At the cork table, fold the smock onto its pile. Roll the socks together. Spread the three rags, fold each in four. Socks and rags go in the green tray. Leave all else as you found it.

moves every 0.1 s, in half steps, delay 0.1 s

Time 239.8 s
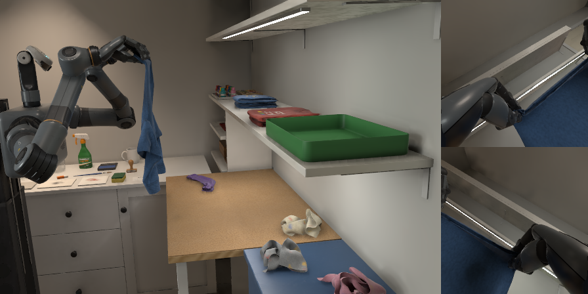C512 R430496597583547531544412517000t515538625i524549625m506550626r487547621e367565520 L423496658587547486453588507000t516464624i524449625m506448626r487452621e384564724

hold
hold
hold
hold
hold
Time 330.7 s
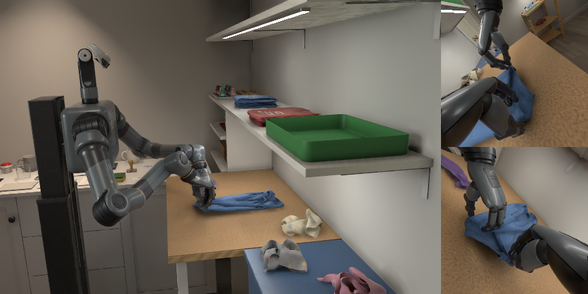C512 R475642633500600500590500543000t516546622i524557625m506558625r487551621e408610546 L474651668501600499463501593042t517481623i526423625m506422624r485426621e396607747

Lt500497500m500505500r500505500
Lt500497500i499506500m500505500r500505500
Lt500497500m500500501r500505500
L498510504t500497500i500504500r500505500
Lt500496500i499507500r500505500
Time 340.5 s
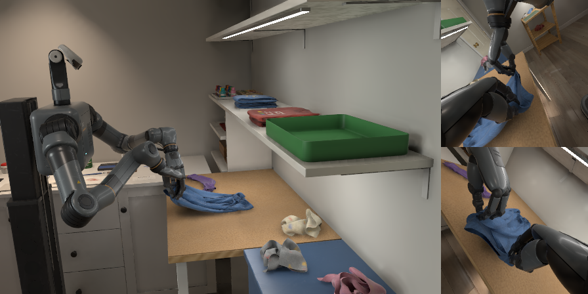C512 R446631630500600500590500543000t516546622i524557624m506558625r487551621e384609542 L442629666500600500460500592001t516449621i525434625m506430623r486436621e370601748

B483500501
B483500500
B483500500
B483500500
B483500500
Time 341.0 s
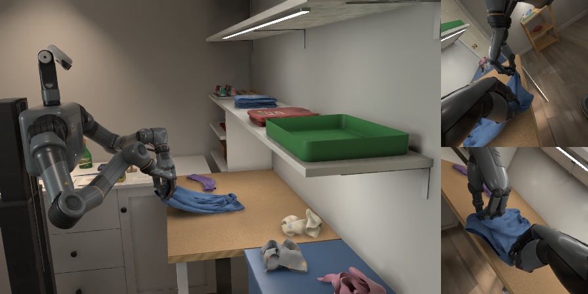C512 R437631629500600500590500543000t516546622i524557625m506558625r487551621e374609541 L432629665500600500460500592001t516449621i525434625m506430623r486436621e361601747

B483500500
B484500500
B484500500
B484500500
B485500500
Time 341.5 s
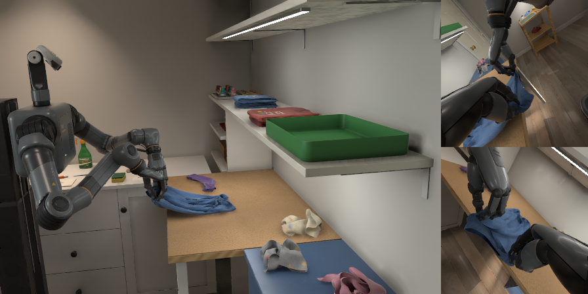C512 R428631627500600500590500544000t516546622i524557624m506558625r487551621e365609540 L423629664500600500460500592001t516449621i525434625m506430623r486436621e352601746

B486500500
B486500500
B486500500
B487500500
B488500500
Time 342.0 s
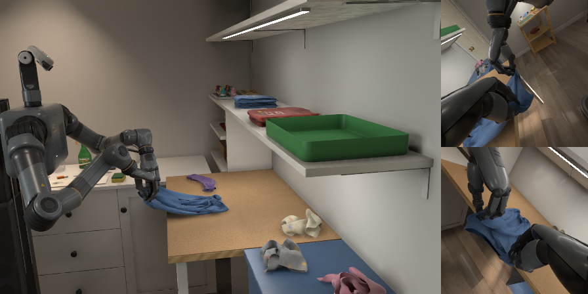C512 R420631626500600500590500544000t516546622i524557624m506558625r487551621e357609539 L415629663500600500460500592001t516449621i525434625m506430623r486436621e344601745

B489500500
B490500500
B490500500
B491500500
B492500500
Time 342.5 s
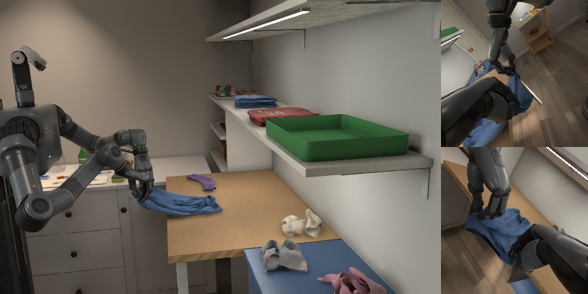C512 R414631626500600500590500544000t516546622i524557624m506558625r487551621e351609538 L410629662500600500460500592001t516449621i525434625m506430623r486436621e338601744

B493500500
B493500500
B494500500
B496500500
B497500500
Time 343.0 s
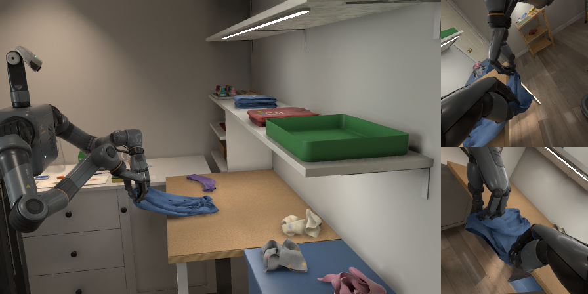C512 R410631625500600500590500543000t516546622i524557624m506558625r487551621e347609537 L405629661500600500460500592001t516449621i525434625m506430623r486436621e334601743

B497500500
hold
hold
hold
hold
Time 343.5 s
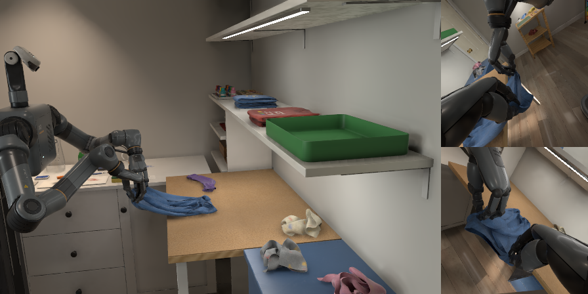C512 R409631625500600500590500543000t516546622i524557624m506558625r487551621e346609537 L404629661500600500460500592001t516449621i525434625m506430623r486436621e333601743

R496502500 L496504500
R490506499 L490506499
R484510497 L484510497
R480514497 L480514497
R474518496 L474518496
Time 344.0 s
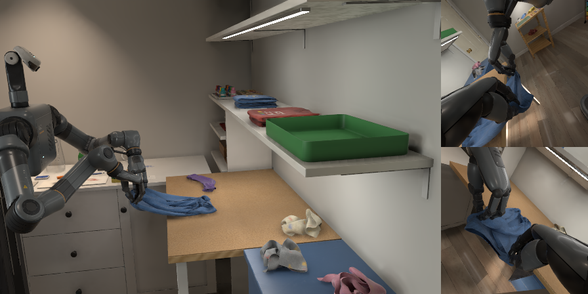C512 R407632625500600500590500544000t516546622i524557624m506558625r487551621e345609537 L403631661500600500460500592001t516449621i525434625m506430623r486436621e331601744

R470522496 L470520496
R468522496 L468522496
R468522496500502500500 L470522496
R468522496 L470522496
R470522496 L468522496
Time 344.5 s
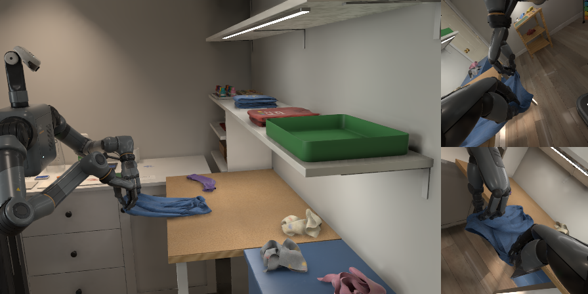C512 R399638624500600500590500543000t516546622i524557624m506558625r487551621e337610534 L395637660500600500460500592001t516449621i525434625m506430623r486436621e325603745

R474520496 L472520496
R478516497 L478516497
R484512497 L484512497
R490510497 L490510499
R494504500 L494504500
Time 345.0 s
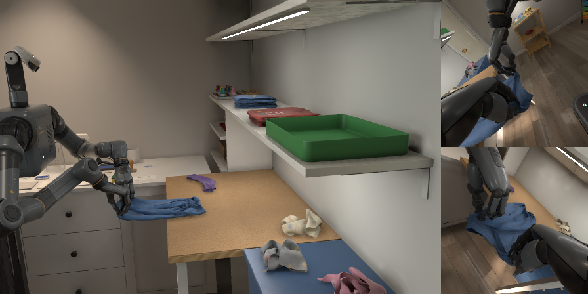C512 R393643623500600500590500543000t516546622i524557624m506558625r487551621e331610532 L388641659500600500460500592001t516449621i525434625m506430623r486436621e319605745

hold
R500500500
hold
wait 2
R502494500 L502494500
R504488500 L504488500
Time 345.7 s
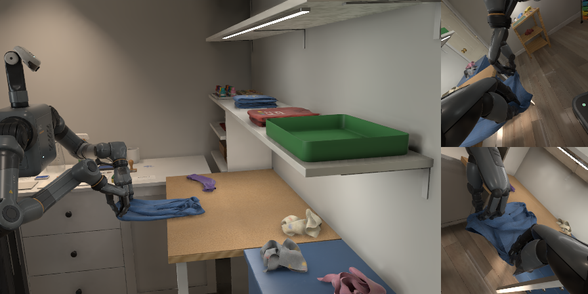C512 R392643623500600500590500543000t516546622i524557624m506558625r487551621e330610532 L388642659500600500460500592001t516449621i525434625m506430623r486436621e319605745

R508482503 L508482501500502498500
R510476503 L512478503
R514470503 L516472503500500500500
R520468503 L518468503
R522466503 L522466503
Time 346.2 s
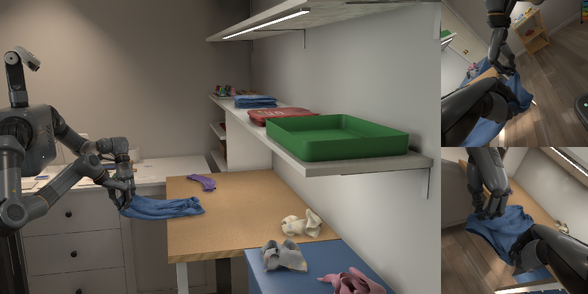C512 R395637623500600500590500543000t516546622i524557624m506558625r487551621e334610533 L391636659500600500460500592001t516449621i525434625m506430623r486436621e322603746

R524466504 L524466504
R526468504 L524466504
R526470504 L526470506
R526470504 L528470506
R528472506e536490508 L528472504
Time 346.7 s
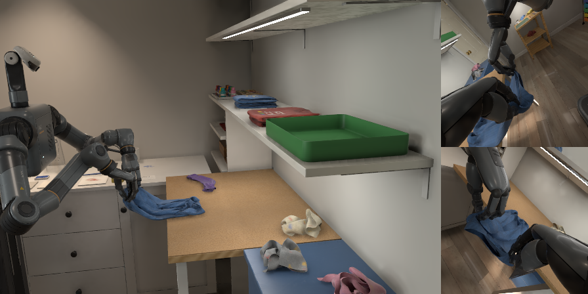C512 R402628624500600500590500543000t516546622i524557624m506558625r487551621e342610536 L398627661500600500461500592001t516449621i525434625m506430623r486436621e329600746

R526476506e532490506 L526478504
R522482503e522496507 L522480503
R516486501 L516484503
R510490501 L510490503
R506494502 L506496500
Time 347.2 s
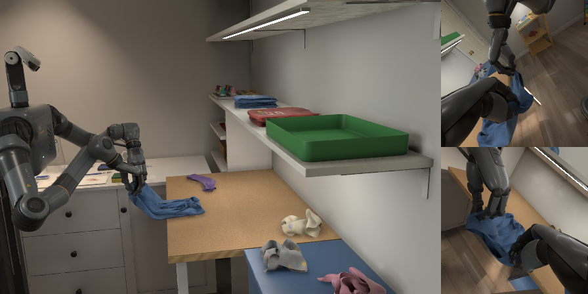C512 R408623625500600500590500543000t516546622i524557624m506558625r487551621e349608538 L403622661500600500461500592001t516449621i525434625m506430623r486436621e334598745

hold
L500500500
hold
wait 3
B501500500
B503500500
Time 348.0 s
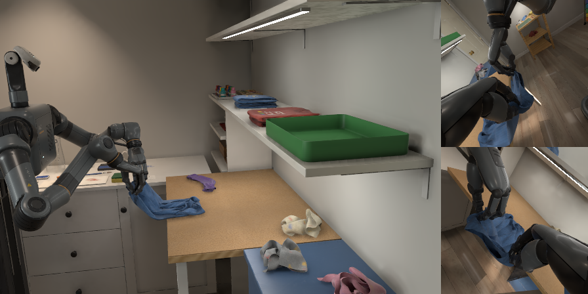C512 R408623625500600500590500543000t516546622i524557624m506558625r487551621e350608539 L404621661500600500461500592001t516449621i525434625m506430623r486436621e335598745

B505500500
B506500500
B508500500
B510500500
B512500500
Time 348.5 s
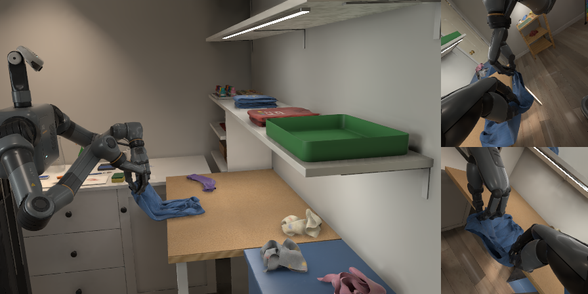C512 R412623626500600500590500543000t516547622i524557624m506558625r487551621e353608539 L407621662500600500461500592001t516449621i525434625m506430623r486436621e338598745

B513500500
B513500500
B514500499
B515500499
B516500500
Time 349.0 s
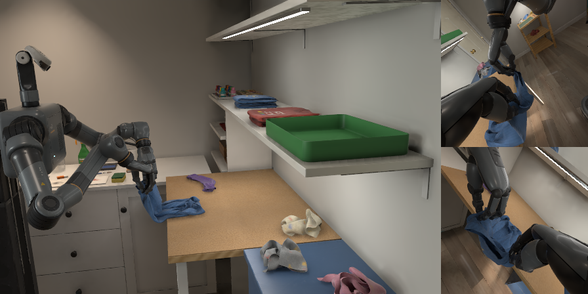C512 R419623627500600500590500543000t516547622i524557624m506558625r487551621e359608540 L414621663500600500461500592001t516449621i525434625m506430623r486436621e345598746

B516500500
B516500500
B516500500
B515500500
B515500500
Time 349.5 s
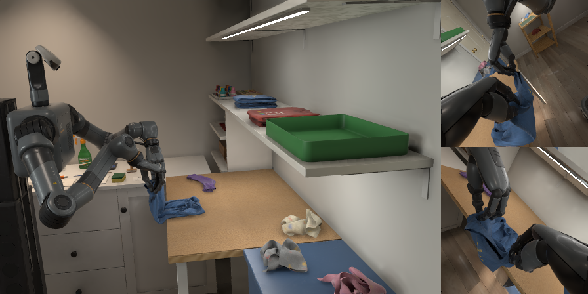C512 R428623628500600500591500543000t516547622i524557624m506558625r487551621e368608541 L423622664500600500461500592001t516449621i525434625m506430623r486437621e354598747

B514500500
B513500500
B511500500
B510500500
B508500500
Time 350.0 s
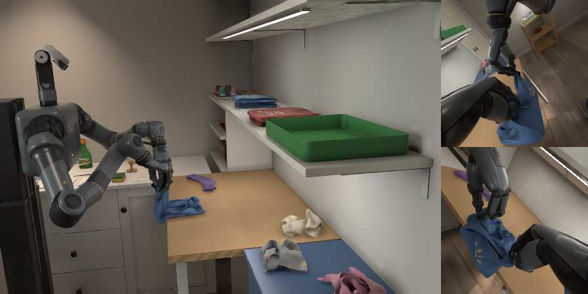C512 R435623629500600500591500543000t516547622i524557624m506558625r487551621e375608542 L430622665500600500461500592001t516449621i525434625m506430623r486437621e361598748

B506500500
B505500499
hold
B501500500
hold
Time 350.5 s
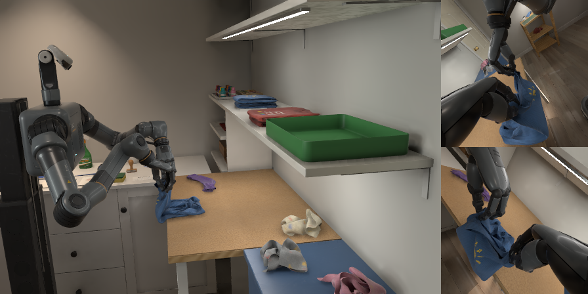C512 R438623629500600500591500542000t516547622i524557624m506558625r487551621e378608543 L433622665500600500461500592001t516449621i525434625m506430623r486437621e364598748

hold
hold
hold
R504500500500500504500 L504500500500500504500
R508500503499500508500 L508500503499500508500
R516502505499500512500 L516502505499500512500
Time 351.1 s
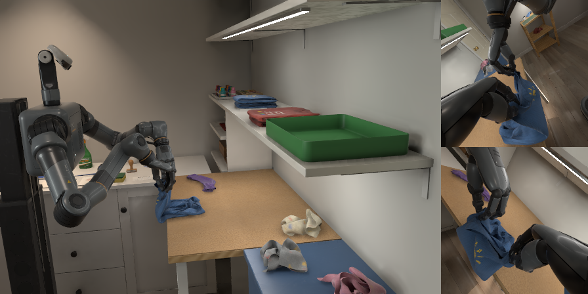C512 R438623629499600500591501543000t516547622i524557624m506558625r487551621e379608543 L433622665499600500461500592001t516449621i525434625m506430623r486437621e365598748

R522506505499500516500 L522506505499500516500
R526508506499500520500 L526508508499500520500
R530508506498500524500 L528508506498500524500
R532510506498498526500 L530510508498498526500
R530512506498498526500 L530514506498498526500
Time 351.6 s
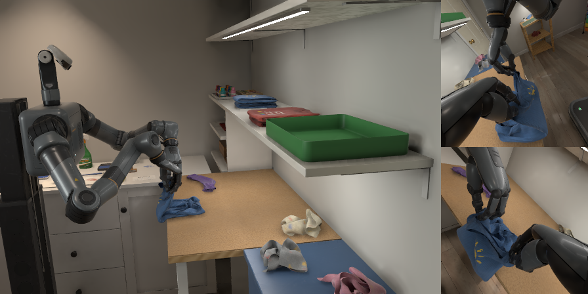C512 R443624631482598499589517542000t516547622i524557624m506558625r487551621e387607549 L439623667482598499461494592001t516449621i525434625m506430623r486437621e372596744

R530514506498500526500 L530516506498500526500
R530514506498500524500 L530516506498500526500
R530516506498500524500 L530516506498500526500
R530518506498500526500 L530518504498500524500
R530522504498500526500 L530522504498500524500
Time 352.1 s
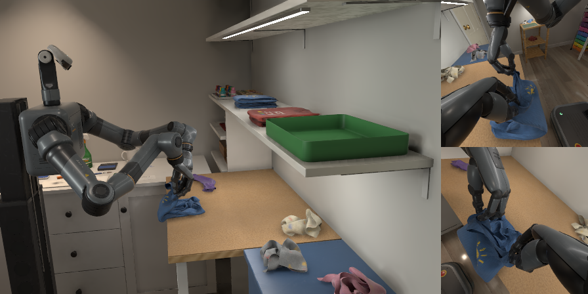C512 R450628632458591497582539543000t516547622i524557624m506558625r487551621e396605557 L446627669458591497463486592001t515450621i525435625m506430623r486437621e383594736

R530524504498500524500 L530526504500500526500
R530526504498500524500 L528528504500500526500
R530530504498500524500 L528528504498500524500
R528532504499500522500i499484493 L526532506499500522500
R524532504499500520500 L524532506501500520500
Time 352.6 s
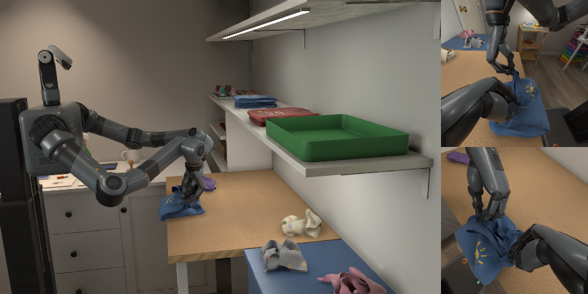C512 R458635633437577496569559542000t516547622i524557624m506558625r487551621e405601567 L454634669437577496468479592001t515450621i525435625m506430623r486437621e394590723

R520528503499500516500 L520530503501500516500
R514524501499502510500 L514524503499500510500
R510518501500502506500 L510518503499500508500
R506512500500500504500 L504512502
L500506500502500502500
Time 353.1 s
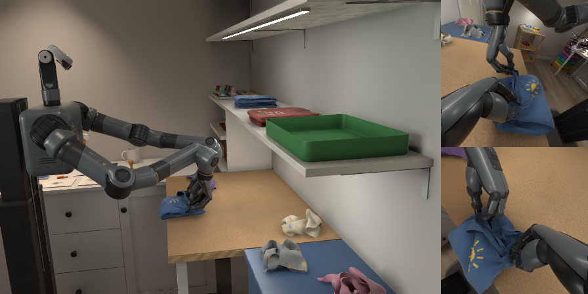C512 R463641634427568496561568541000t516547622i524557624m506558625r487551621e409598575 L458640670427568495471476593001t515450621i525435625m506430623r486437621e404582704

R500502502
hold
hold
hold
R502496498t504524487m500489495 L502498500t505477488
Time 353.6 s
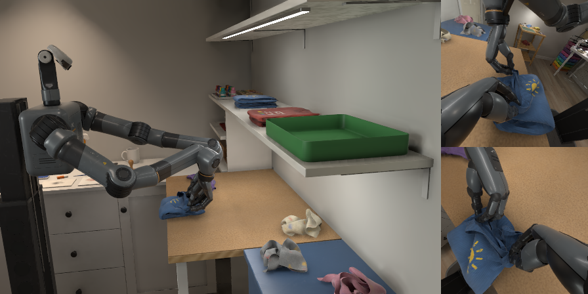C512 R463643634426567496560568541000t516547622i524557624m506558625r487551621e409598576 L458641670426567495471475592001t515450621i525435625m506430623r486437621e405580701

R502494500t503512493i499492496m500495497r500505500 L504496500t504490494i499512496m500504499r500498500
R504494500500500502500t501491500i500504499m500506499r499510500 L504496500t502512501i500502499m500502501r500495500
R502494500t500478501i501512500m500512499r499514500 L502496500t502520502i500496500m500500501r499493500
R502492500t501475502i501513501m500513500r499510499 L500496500t501526502i501493500
R504494500t500482501r499509500 L500494500t500521501e495510510
